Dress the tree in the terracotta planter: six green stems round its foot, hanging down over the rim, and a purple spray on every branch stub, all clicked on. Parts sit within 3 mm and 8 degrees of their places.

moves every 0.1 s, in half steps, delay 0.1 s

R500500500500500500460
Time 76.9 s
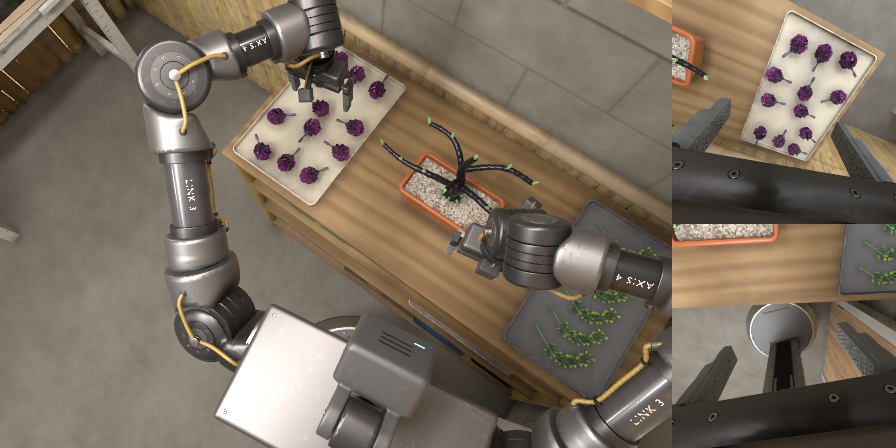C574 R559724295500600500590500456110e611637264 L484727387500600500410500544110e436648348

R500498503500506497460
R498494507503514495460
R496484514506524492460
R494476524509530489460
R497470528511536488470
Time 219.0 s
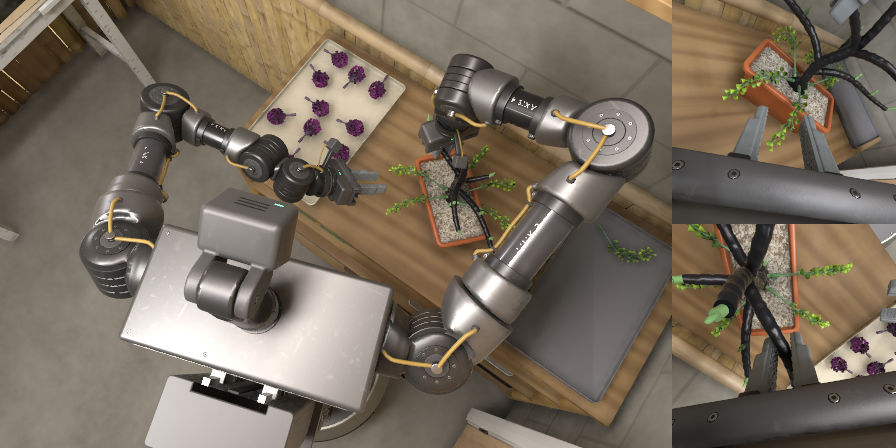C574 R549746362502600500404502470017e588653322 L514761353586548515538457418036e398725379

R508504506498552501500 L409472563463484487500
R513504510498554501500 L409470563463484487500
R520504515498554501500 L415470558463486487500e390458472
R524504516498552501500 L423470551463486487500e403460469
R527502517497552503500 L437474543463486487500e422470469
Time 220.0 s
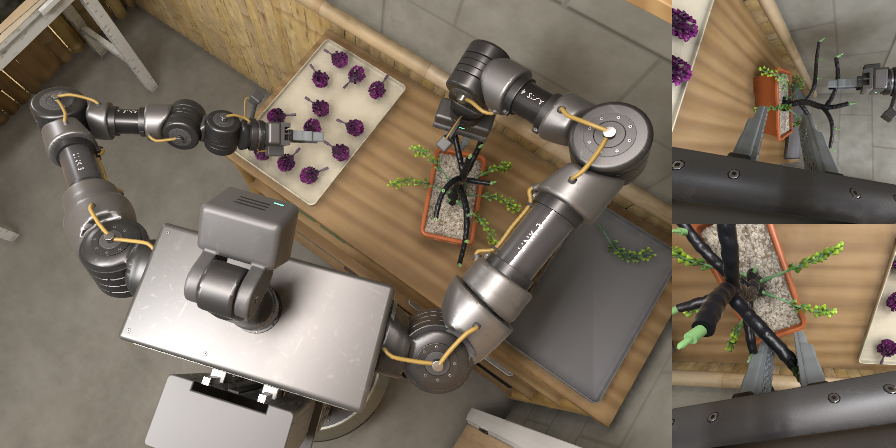C574 R558747368503600499409503540024e590657322 L482749375592537511538414467036e355712369

R521496500501546504500
R516496500503542503500
R513494500501536502500
R508494501501530502511
R503494500501510502500
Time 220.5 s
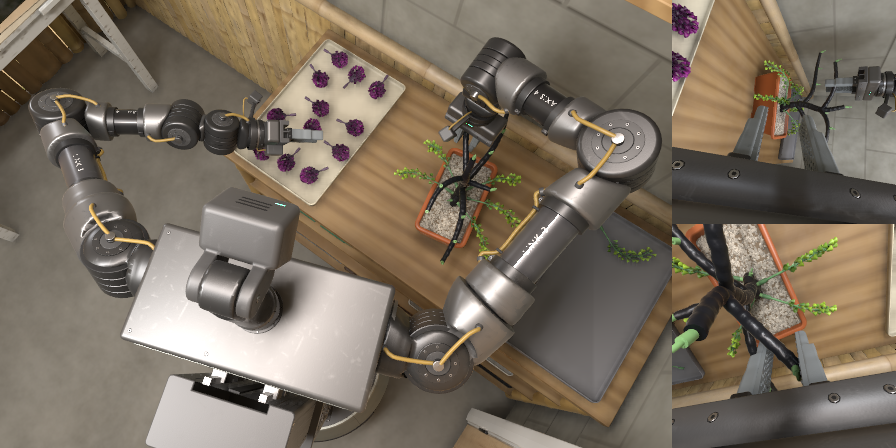C574 R563748368501600498423502563026e592658320 L482749375593536511538412470036e355712369

R498494501503488503500
R500496500501468502500
R501496502500462500500
R500488500500470500500
R498478501
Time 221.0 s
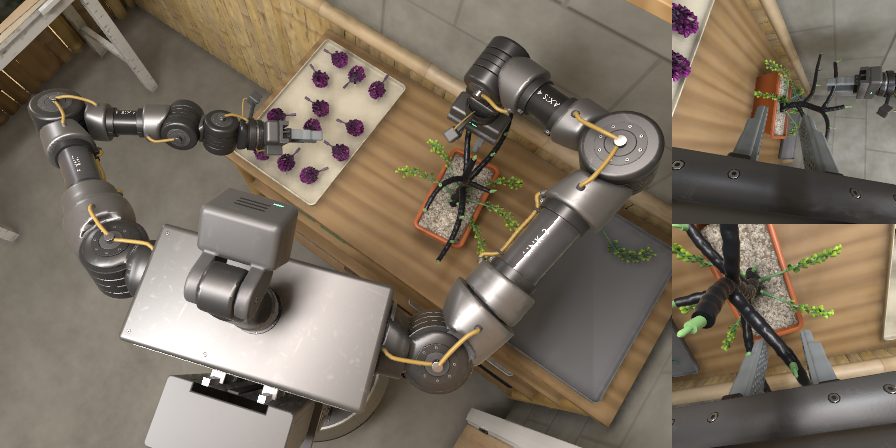C574 R564746368500600498419501558037e593658319 L481749375593536511538412470036e355712369

R499452498e494464487
R500426500e485440482
R502412499e479430478
R500414500e479438478
R500442500
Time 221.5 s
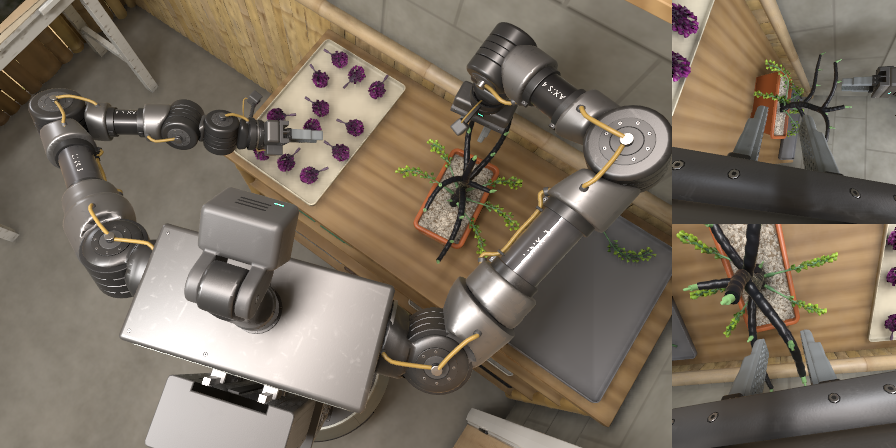C574 R564736368500600499413501550037e590648316 L482749375593536511538412470036e355712369

R500472500
hold
hold
hold
hold
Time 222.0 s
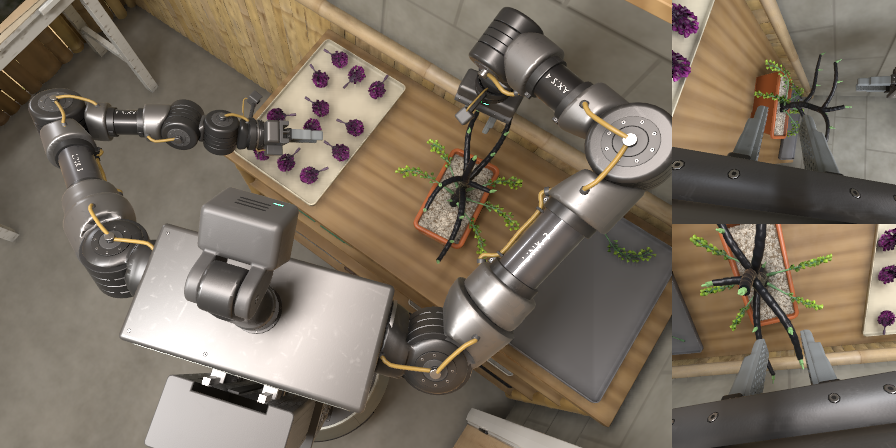C574 R564726368500600498414501550037e588643314 L482749375593536511538412470036e355712369

hold
hold
R502500499
hold
hold
hold
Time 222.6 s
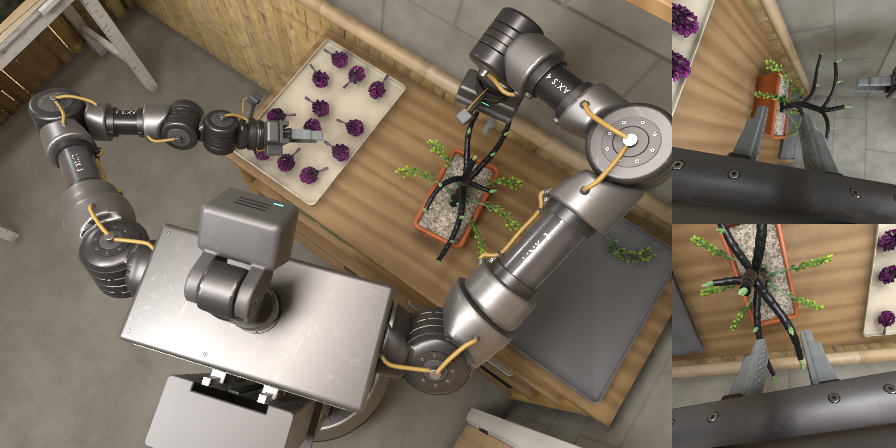C574 R564726368501600498414501550037e588643314 L481749375593536511538412470036e355712369

R517508499504496502491
R539520496508492501500
R566538489513490503500
R584552485515492506500
R592566483516492510500
R593570480515492511500
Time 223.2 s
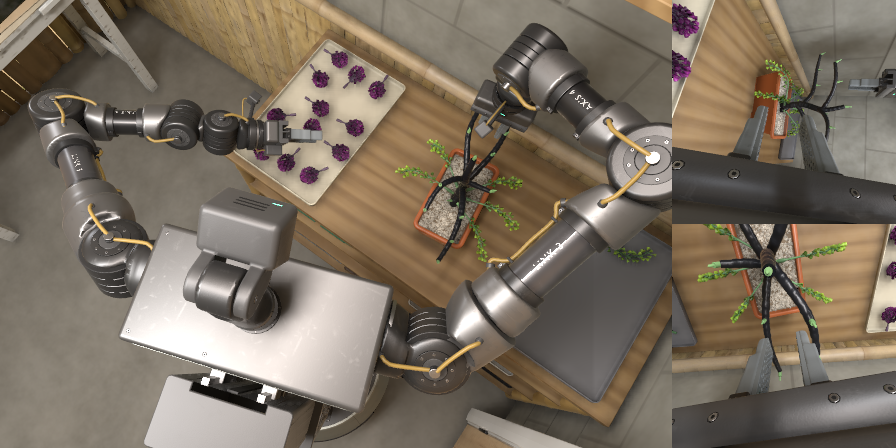C574 R574732367499600505411496545028e598648308 L481749375593536511538412470036e355712369

R591574478512488511500e571572435
R589574475511484509500e561572439
R588574474511478509500e552576444
R588574471509476508500e542568447
R589574470507474505500e531560459
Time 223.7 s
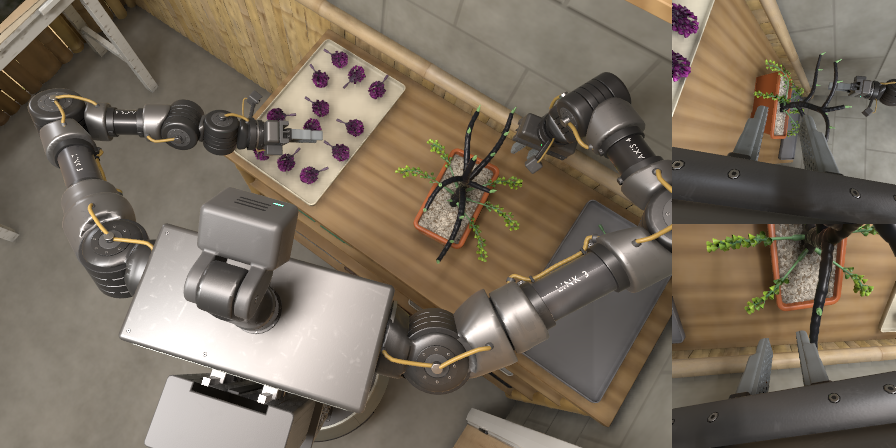C574 R596750362488598514407484534028e614665293 L481749375593536511538412470036e355712369

R588572468505472503500e523554468
R588570465504470502500e516552479
R590568464503468500500e511546488
R591568463500468497500e506544501
R593566461501466494500e501540510
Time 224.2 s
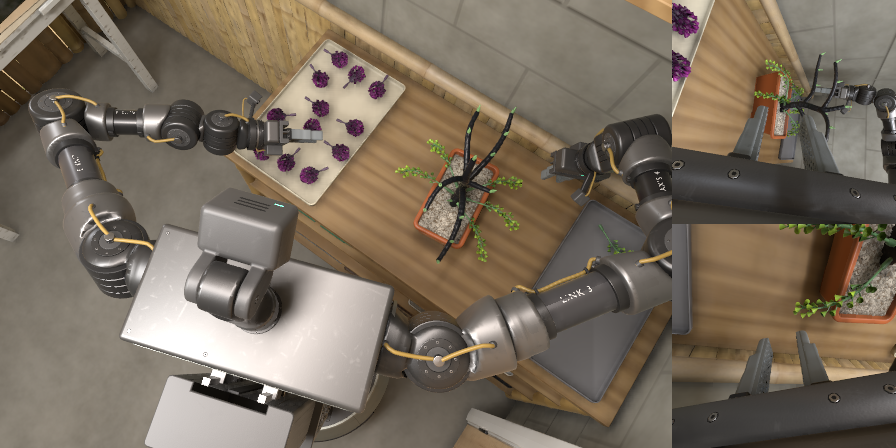C574 R617767354481597515403480510028e619678286 L481749375593536511538412470036e355712369

R596564459498464491500e498546520
R597562458498464488500
R599560456496464485500
R602558457496464483500e485550538
R596554459495466481500e480554538
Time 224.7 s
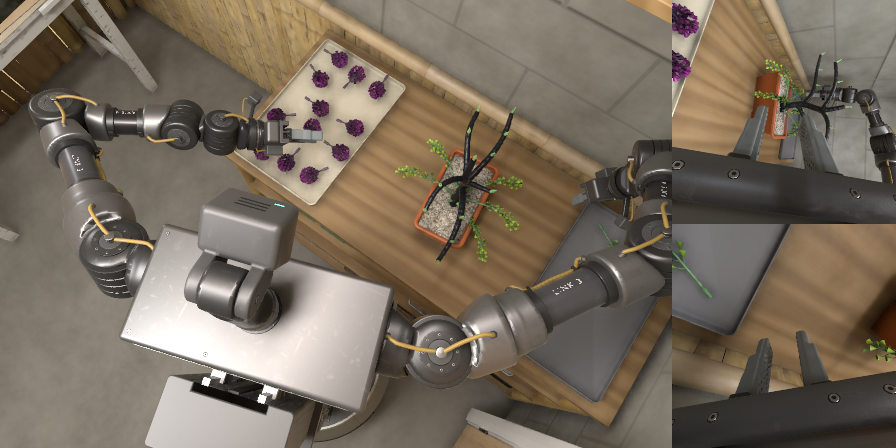C574 R640783344484598508403486483028e618688291 L481749375593536511538412470036e355712369

R587554461495470478500e481562534
R571552469495476481500e477556532
R552550478497482484500e481554521
R528532490e487536513
R512514495e498514504
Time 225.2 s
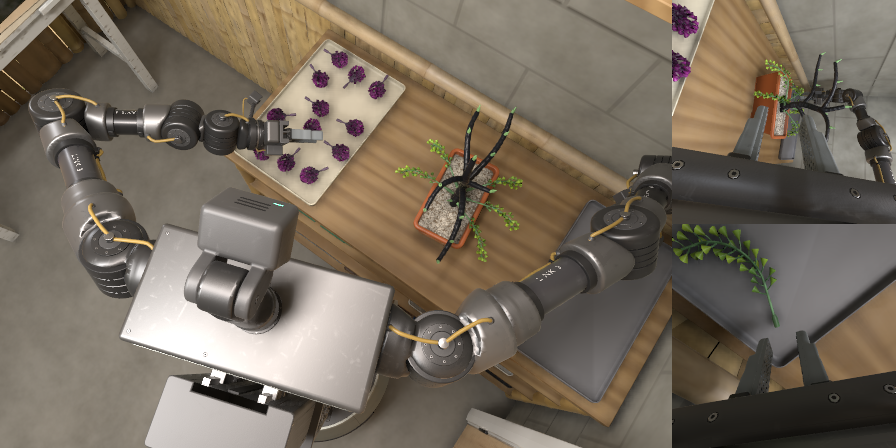C574 R659796335497600502408498461028e613702299 L481749375593536511538412470036e355712369

hold
hold
hold
R498516501
R498534501500502500500
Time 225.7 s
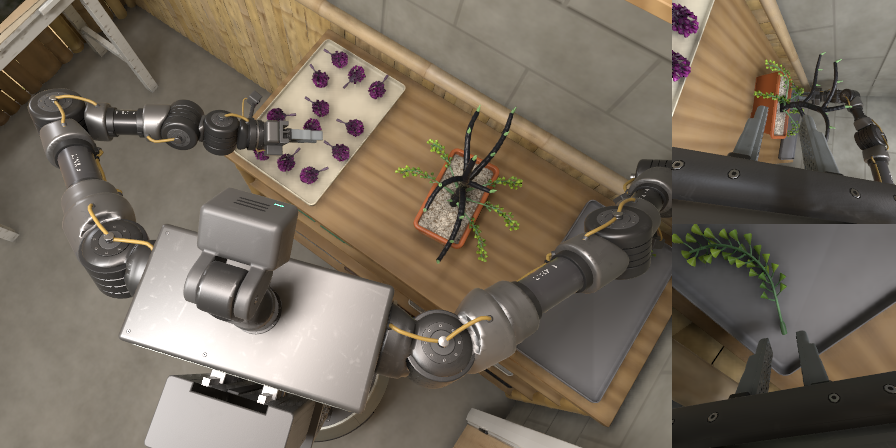C574 R661797335499600502409500460028e613704300 L481749375593536511538412470036e355712369

R498542501
R500534500
R500528500
R500522500
R500520500
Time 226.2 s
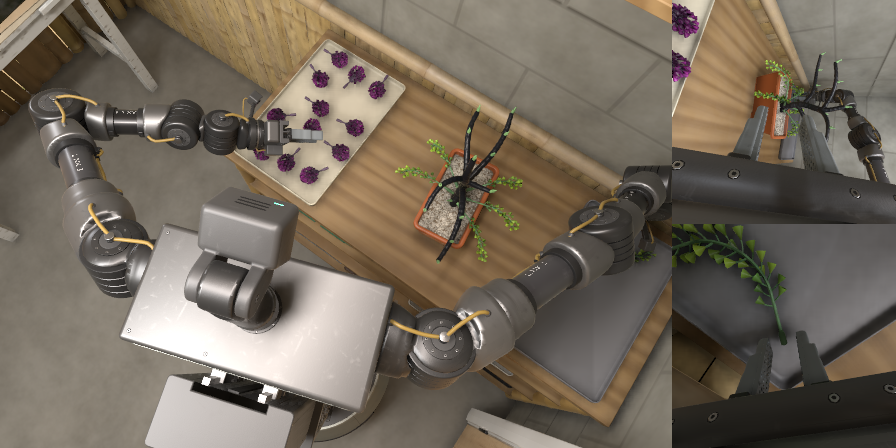C574 R661805335499600502408500460028e609711303 L481749375593536511538412470036e355712369

R501516502
hold
hold
hold
R498500501500500500473
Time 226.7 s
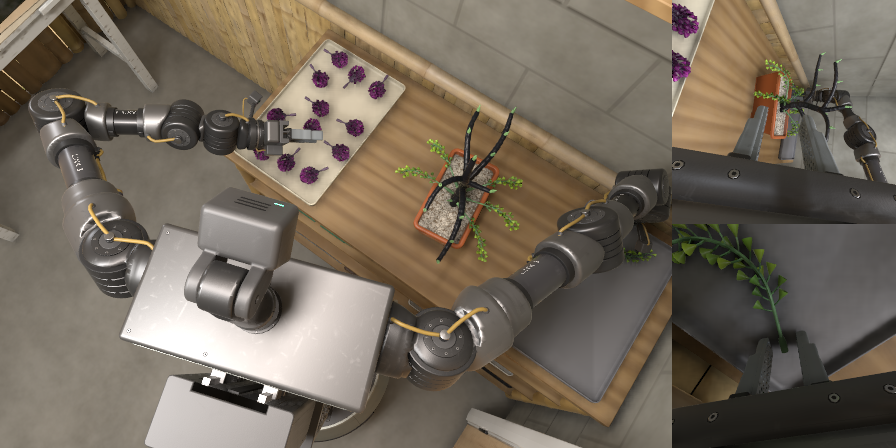C574 R661809335499600502408500460028e607715304 L481749375593536511538412470036e355712369

hold
R500500500
hold
R502494499
R500476500
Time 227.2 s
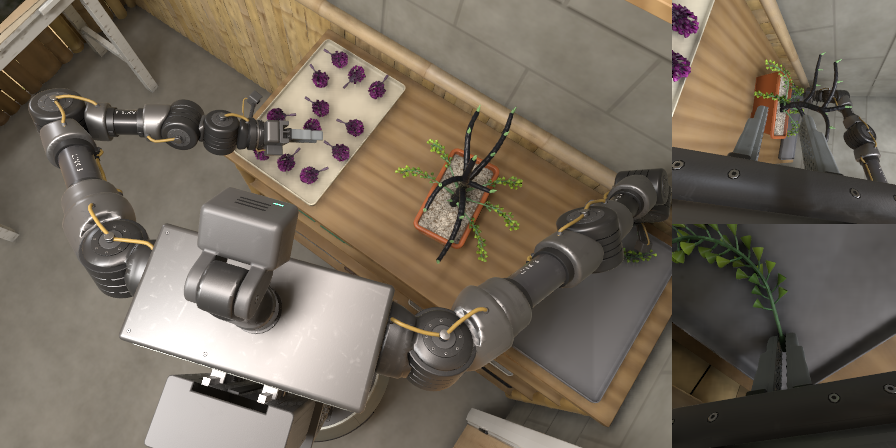C574 R661809335499600502408500460007e607715304 L481749375593536511538412470036e355712369

R494452499500502500500
R473430505494508505500
R448418507488516510500
R427414512483524514500
R415412514482530515500
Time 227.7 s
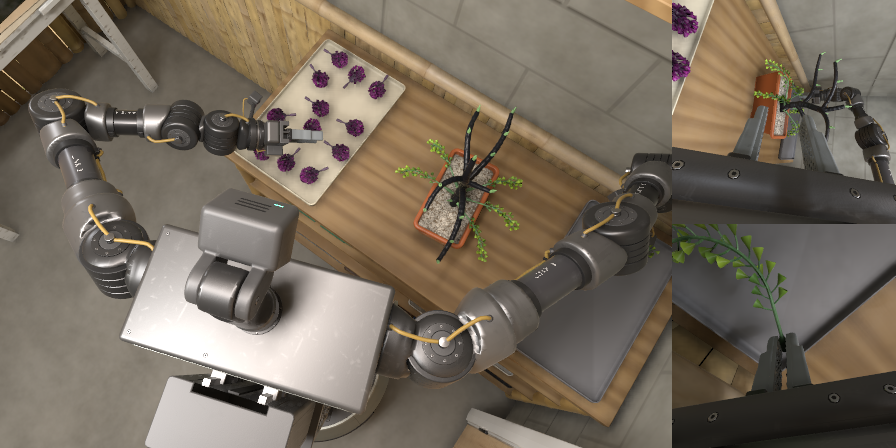C574 R655795336495600498406495467007e612703302 L482749375593536511538412470036e355712369

R411412515480532514500
R409412516482532513500
R410412518484532508500e498430501
R412414519484534508500e495422504
R413414521485534507500e489420509
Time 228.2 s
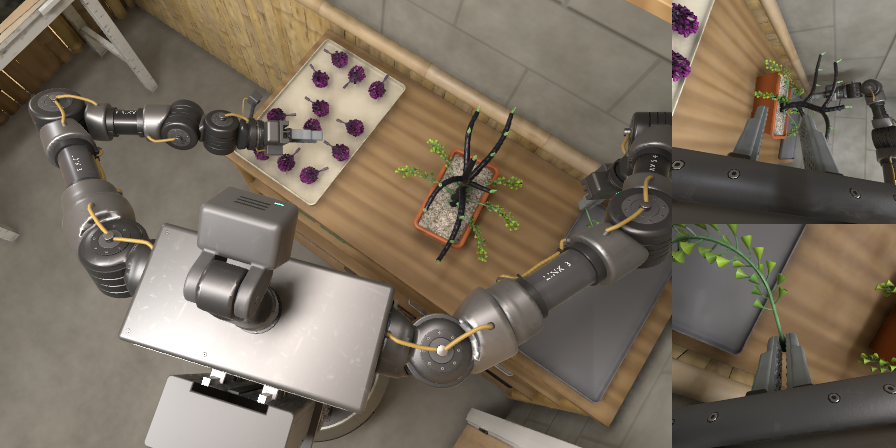C574 R635774340485598487402484493007e613688301 L482749375593536511538412470036e355712368

R411416522485534504500e485426510
R412410526487534503500e482420507
R413416523487532503500e479430510
R414416525488532502500e475428511
R412418526490532501500e475434508
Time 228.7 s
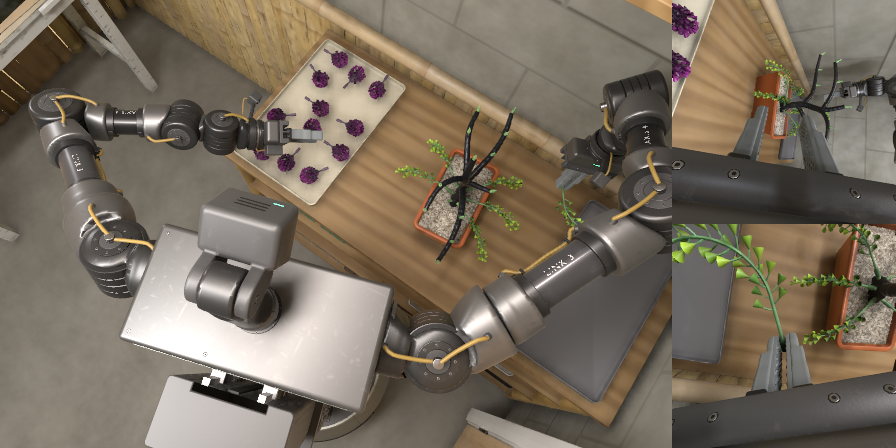C574 R614754346478596482404482522007e610669303 L481749375593536511538412470036e355712369

R409422529492534499500e474436506
R408426530492534499500e474444506
R406428531493534498500e471444509
R405432533493534498500e472454507
R400440534496534498500e476464509
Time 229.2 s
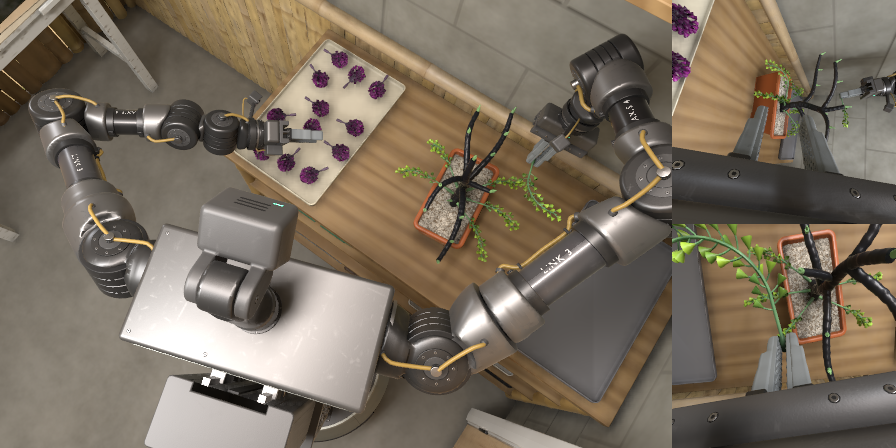C574 R592736353474595482414486548007e604654304 L481749375593536511538412470036e355712369

R397448536496536498500e475468511
R394460539499536498500e476474512
R388470541500536497500
R386484541503534500500
R386498541506532501500
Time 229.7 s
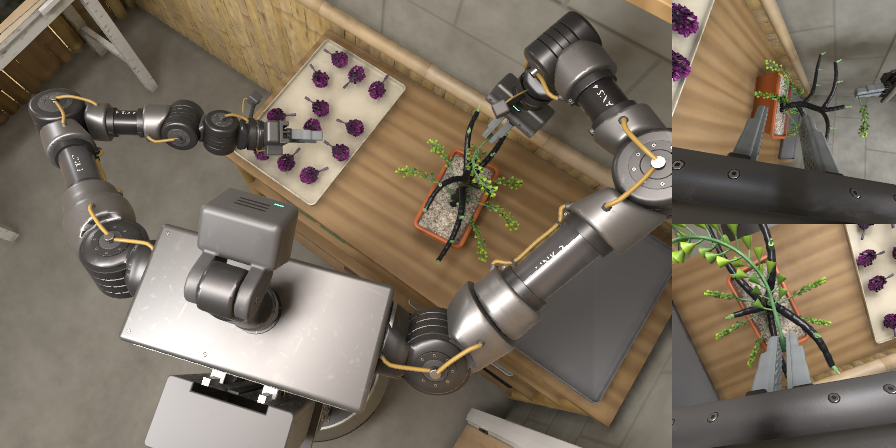C574 R567725362472595488431489571007e598647307 L481749375593536511538412470036e355712369

R388516541507532502500
R391530541508530501500
R394546539510528502500
R399558538512526505500
R405570536514524507500
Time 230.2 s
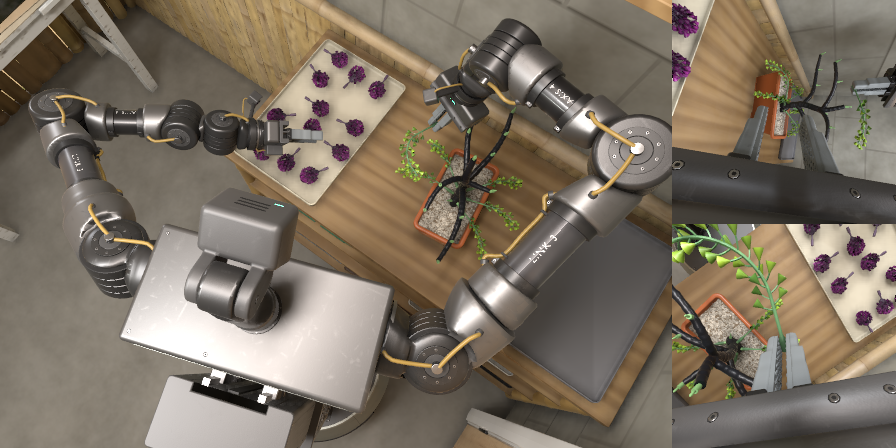C574 R541731371471596501450484585007e594653316 L481749375593536511538412470036e355712369

R412576532515524506500
R418584530515522506500
R422588529516522507500
R430590525516522510500
R440584522515524511500
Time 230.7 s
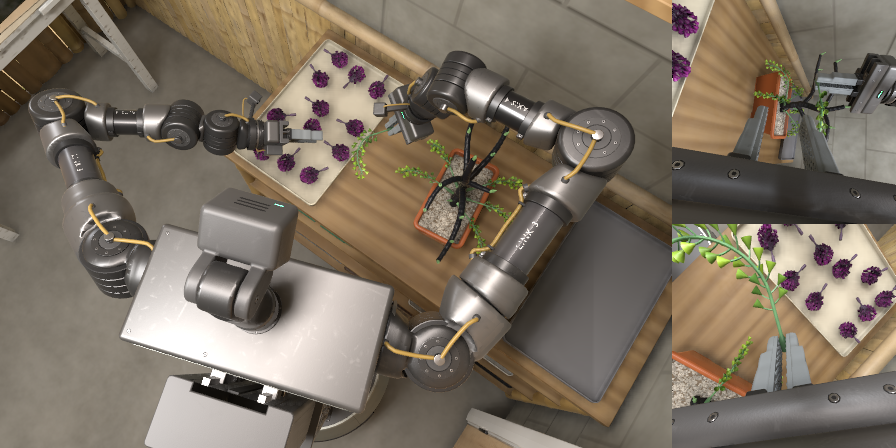C574 R520750379467593518468471590007e589668327 L481749375593536511538412470036e355712369

R458566515511524509500
R474546509506522508500
R490522503504514505500e500520503
Re498506501
hold
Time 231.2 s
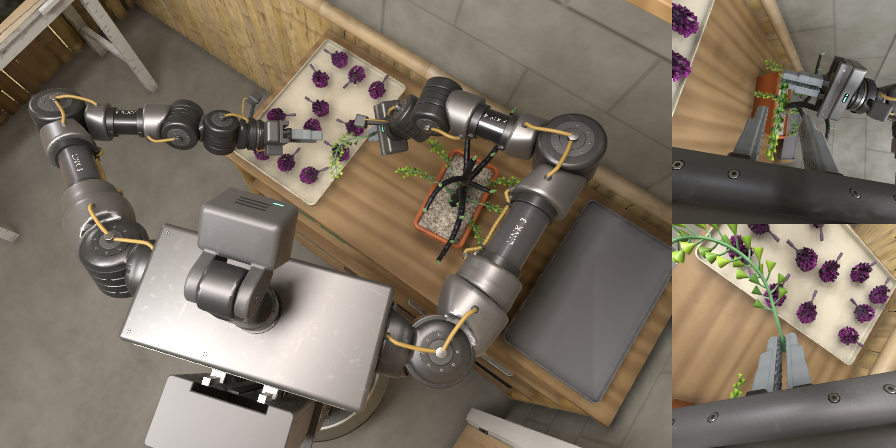C574 R512762382465589529484463592007e587682331 L481749375593536511538412470036e355712369

hold
R501500502
L504502499
L525510502499500498500
L550520507
L564526511
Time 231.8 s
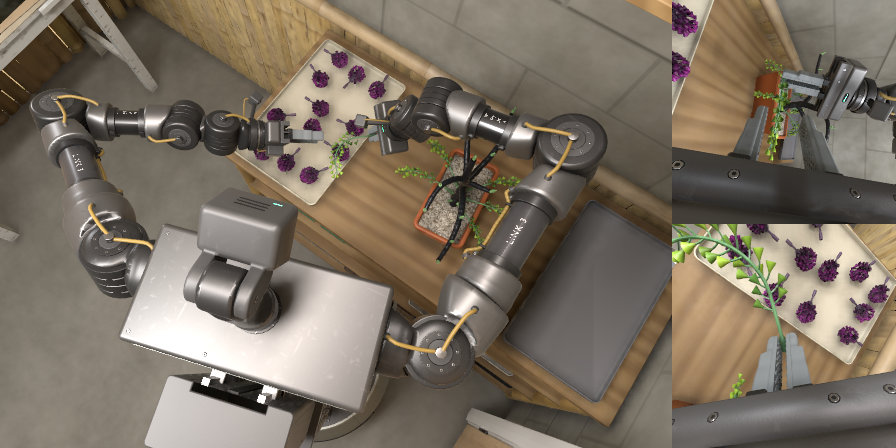C574 R512762382465589530484463592007e587681331 L483750375593536511537412470036e356713369

L563526510499498498500
L553522508
L544518505
R499500498 L535512505
L531512503
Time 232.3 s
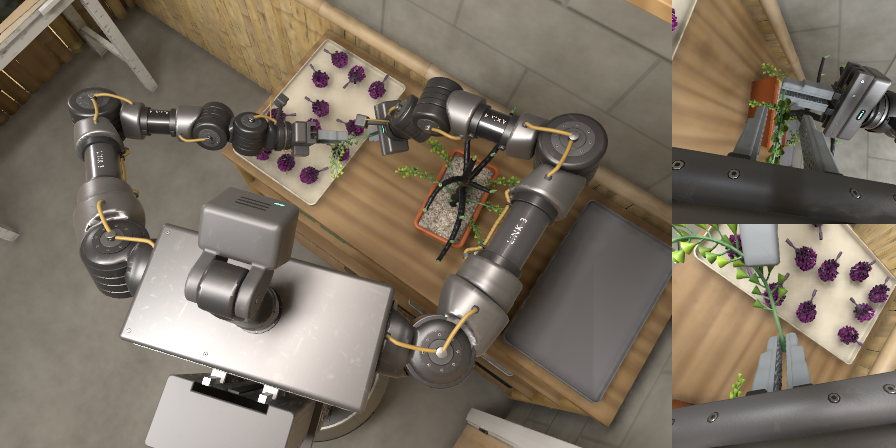C574 R512762382465589530484463592007e587681331 L497755377593535511536411471036e369720374

L525510502
L521510503
hold
L506502501
hold
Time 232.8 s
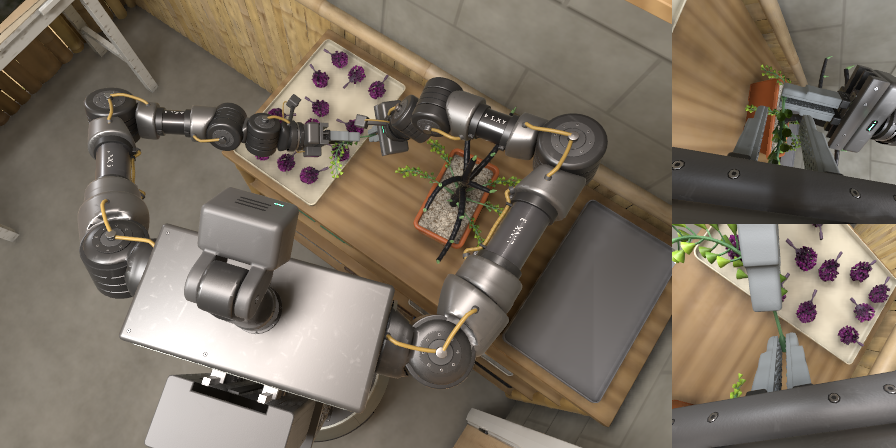C574 R512762382465589529484463592007e587681331 L502758378593535511537411471036e375723375

L500500500500500500493
hold
hold
hold
L499498498500500500493
hold
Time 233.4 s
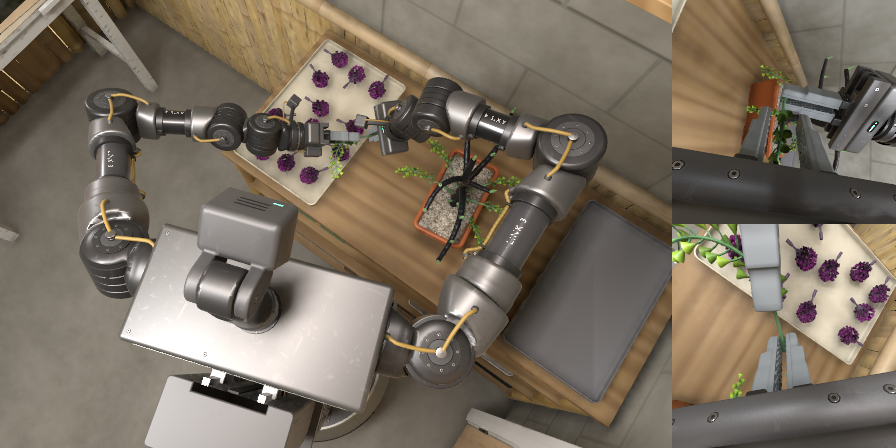C574 R512762382465589530484463592007e587681331 L502758378593535511537411471022e375723375

L500498500500500500493
hold
L502498499500500500494
hold
L502498499500500500494
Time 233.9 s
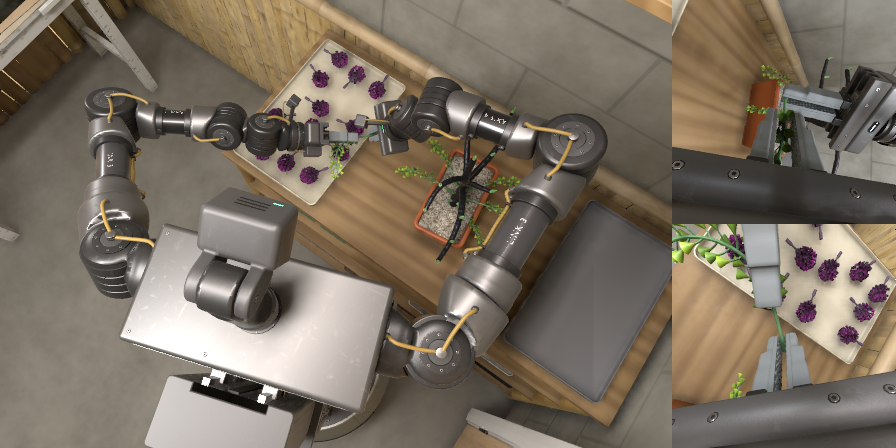C574 R512762382465589530484463592007e587681331 L502758378593535511537412472016e375722375

hold
hold
hold
R500500500500500500520
hold
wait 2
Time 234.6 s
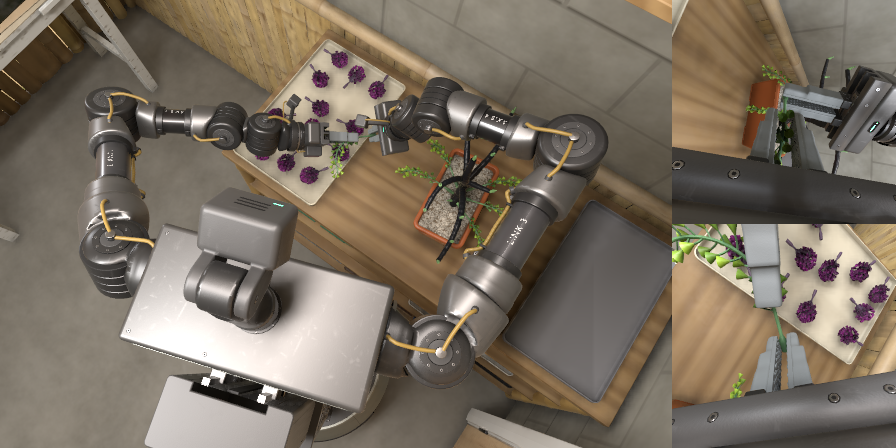C574 R512762382465589529484463592016e587681331 L503757378593536511537412472016e375722375

hold
hold
R506486495500498500500
R515464487500494497500
R526450481499486493500 L500502497504502502500
R530454483498474488500 L503502495513506503500e505492506
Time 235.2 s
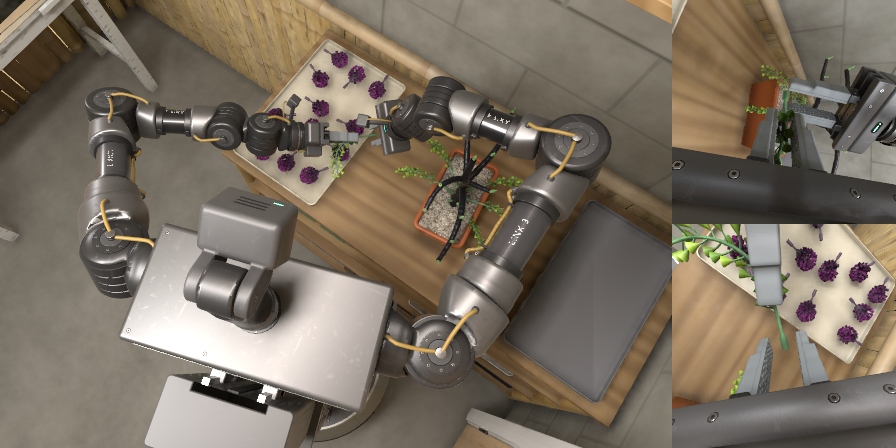C574 R513760381465589529483464592027e588680330 L502758378593535511537412472016e375722375

R531468487496464485500 L508506485521510506500
R531476490494460484500e490456498 L516510476528514508500
R534476490494458484509e490456498 L529516466533516509500
R538472489494460484500e489454496 L540518454535516510500
R542466488496460483500 L549522443536518512500
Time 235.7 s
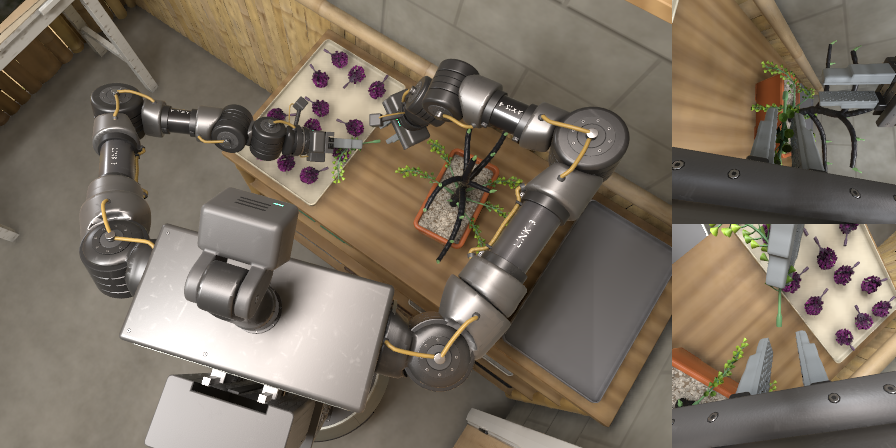C574 R521751378469593517455470584027e588669328 L505760374592538510538420454016e379722377

R547462487496460483500 L556522440536518512500
R552458485495460481500 L559524440536518512500
R560454484495460481500 L561522442535518510500
R566448482495460481500 L558522444535518510500
R573444481496460483500 L553520448535518510500e579504501
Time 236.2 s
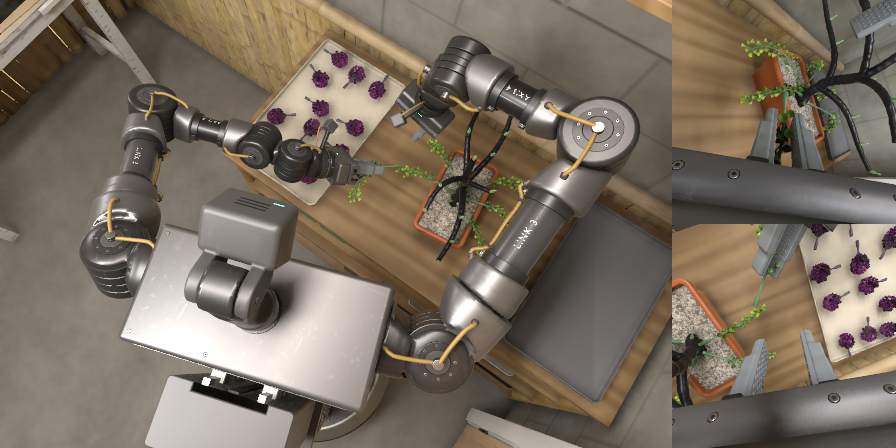C574 R532742374479598505426481565036e586658325 L519765360590544508535441427016e397726379

R577444480499460483500 L548518452536518512500
R581448479499460483500 L544516456537518510500
R583456480500460484500e505452465 L538516461537518510500
R580464483501462486500e506458464 L533514465536518509500
R571478485503466487500 L527512470535516510500
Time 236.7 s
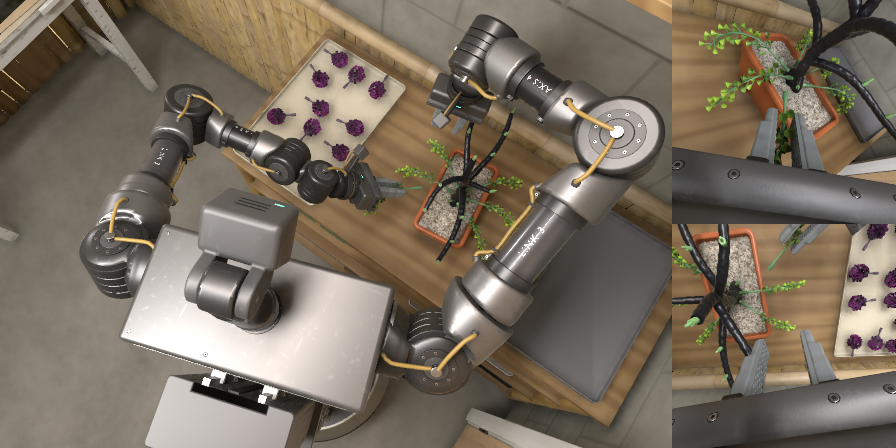C574 R551729370493600499407494537036e586645318 L530770349587549509527469409016e414727378

R557494487504470489500 L522512474533514509500
R539504491502480493500 L520510483530512508500
R519504497502490496500 L521512490526510507500
L517510496517508504500
R498500501
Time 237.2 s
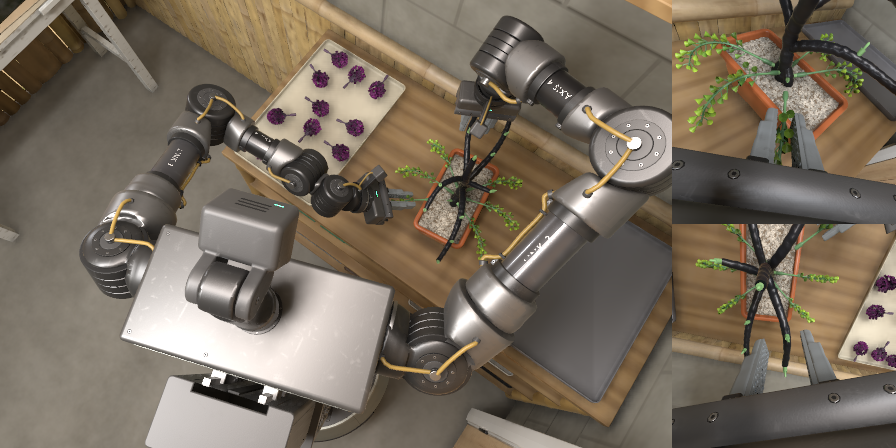C574 R563727367500600500401500517036e589642313 L536772343584552513517496402016e425725377

L502502499503502500500
hold
hold
R500528500
R500554500 L500500500
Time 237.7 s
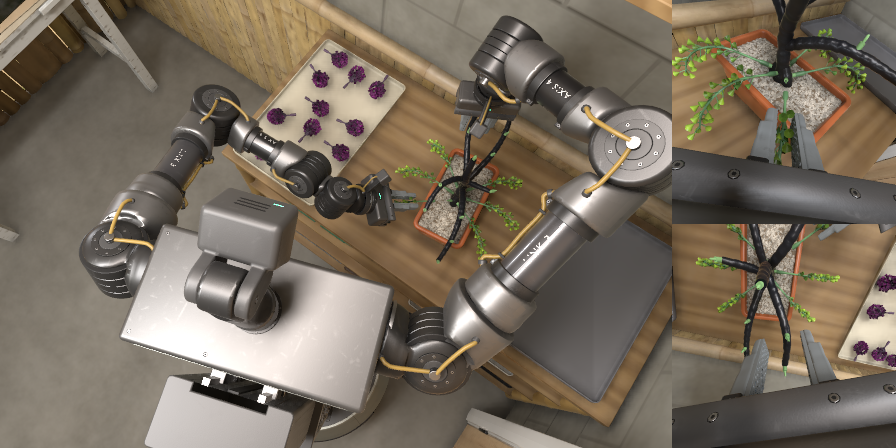C574 R563727367500600500401500517036e589642313 L537773343584552513515500401016e427725377

R499568498498500501500 L510506502
R500560500 L521510503498498501500
R502550499 L525512502
R502542499 L524510501
R500534497 L520508502
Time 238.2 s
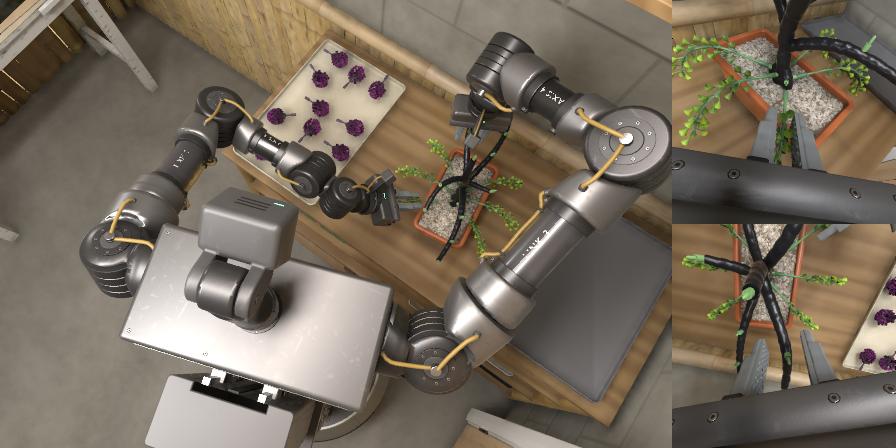C574 R563740367500600499401500517036e591649316 L540775343584553513516499401016e430726376

R497526500 L518506503
R500516500
R500506500 L504502502
hold
R499500498500500500464
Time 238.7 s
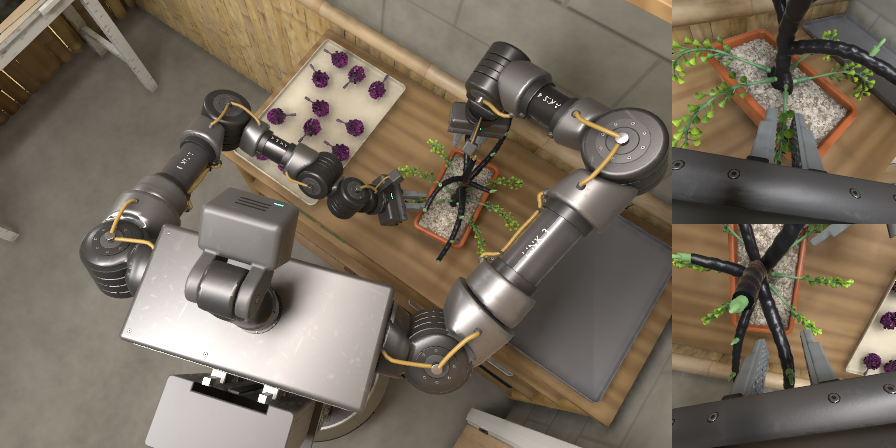C574 R563746367500600500401500517036e592653318 L544776344584553513516499401016e432727374

hold
R500500500
hold
hold
hold
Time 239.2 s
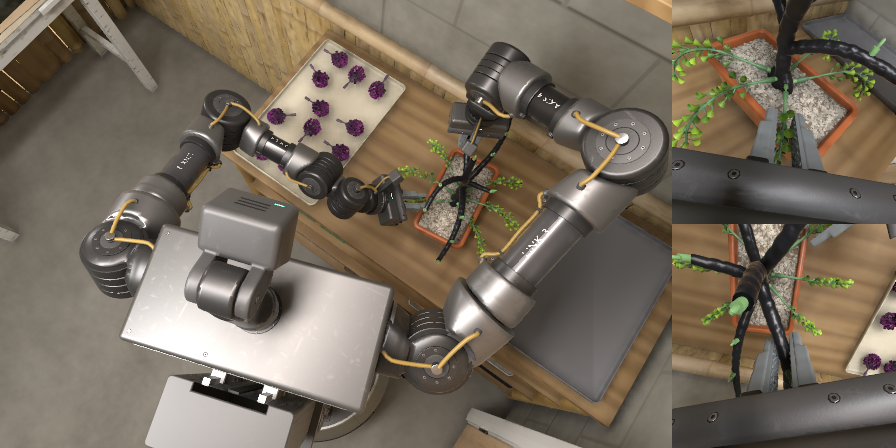C574 R563746367500600500401500516013e592653318 L544776344584553513516499401016e432727374

hold
R500504500
R500508500
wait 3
L503502500
L507502502
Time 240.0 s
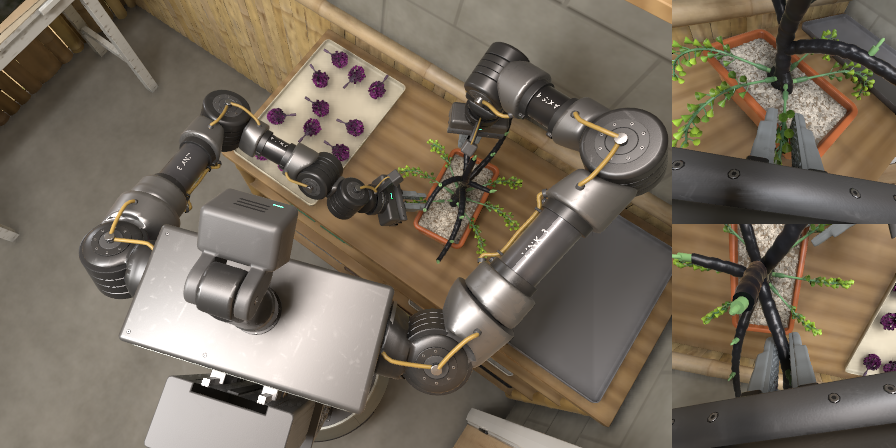C574 R563746367500600500401500516013e592653318 L543776344584553513516500401016e432727374

L511504504
L513504503
L513506503
L513504503
L513506503
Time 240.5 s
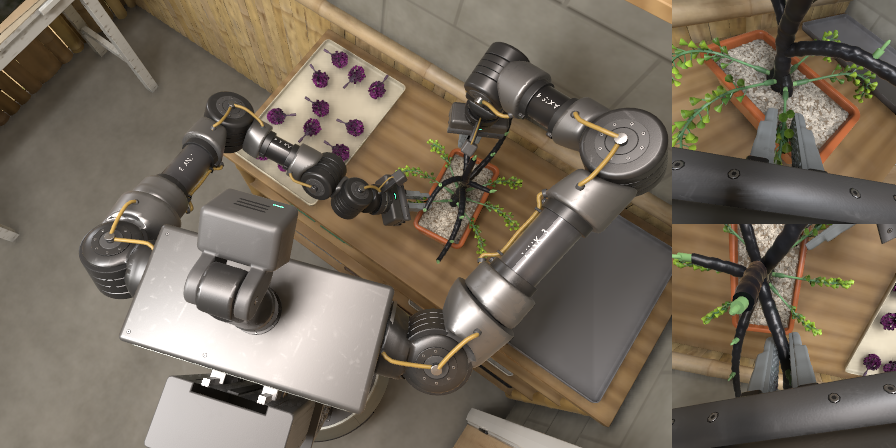C574 R563746367500600500401500516013e592653318 L546777344584553513516500401016e434727374

L513506503
L513506503
L513506503
L518508503
R503502500500500500500 L503502500
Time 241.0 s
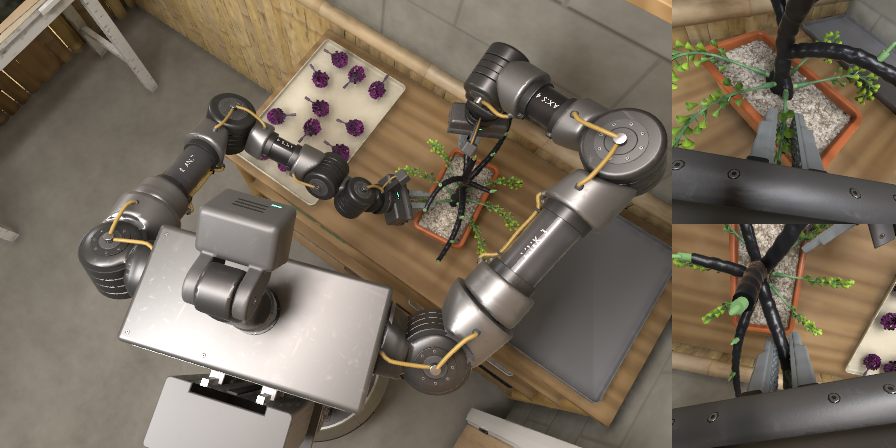C574 R563746367500600500401500516013e592653318 L547778345584553513516499401016e436728373

R501502502
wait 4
L499500498
L497500500
hold
hold
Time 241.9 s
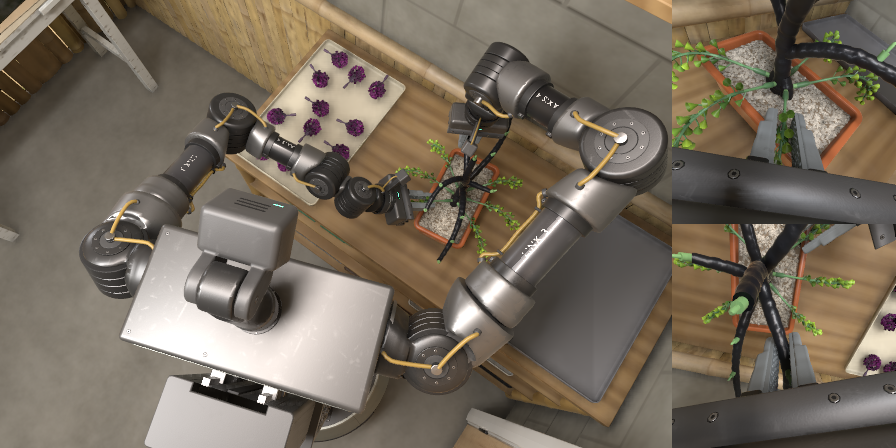C574 R563746367500600500401501515013e592653318 L548778345584553513515499401016e435728373

L496500498501498502511
hold
hold
hold
L486490499
L461474494
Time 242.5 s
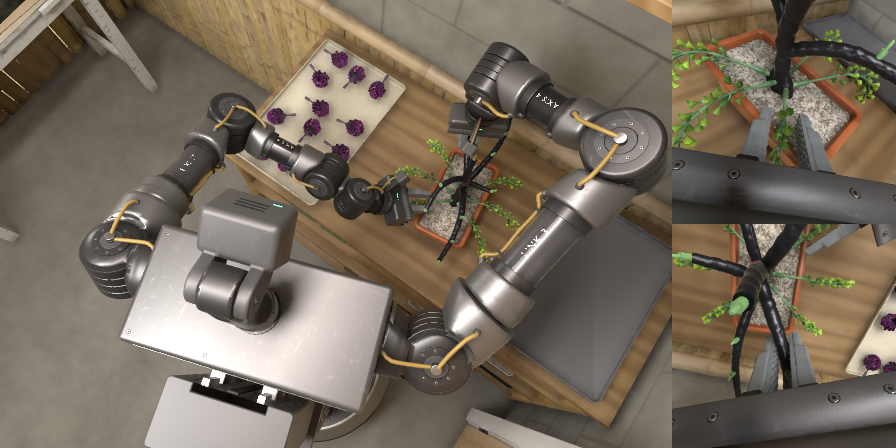C574 R563746367500600500401501515013e592653318 L547778344584553514516500401027e435728373

L431456492
L410446489499500498500
L399458498493494498500
L394486516483482498500
R501502502500508500500 L396514535475472498500e390520506
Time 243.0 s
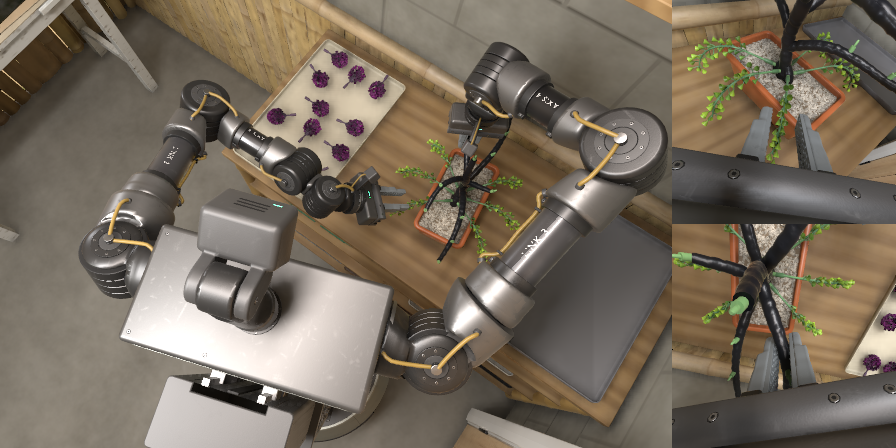C574 R563746367500600500401500515013e592653318 L528768343584553515519497402027e422724378

R503502500500520500500 L397526542470468499500
R504502502500534500500 L398528541469470497500
R506502501500542503500 L400526537469470497500
R506502501500546503500 L400526534469472497500
R506502501500546500500 L401522531468472496500e387498477
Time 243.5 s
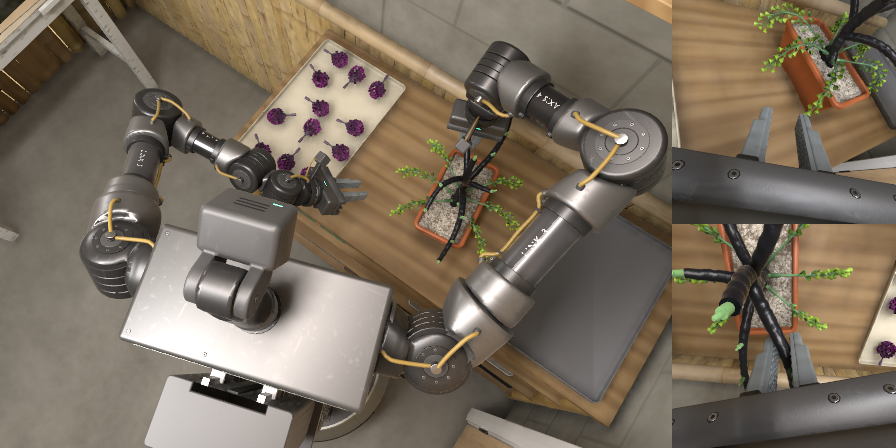C574 R564746367500600500406500533015e592654318 L503774352580556522542474413027e395729378

R504502499500550500500 L401518531468472496500
R503502500500552500500 L400518527468472496500
R502504499500552503500 L398516525468472496500
R502504499500552503500 L396514522466474497500
R506504498500554503500 L396510522466474497500
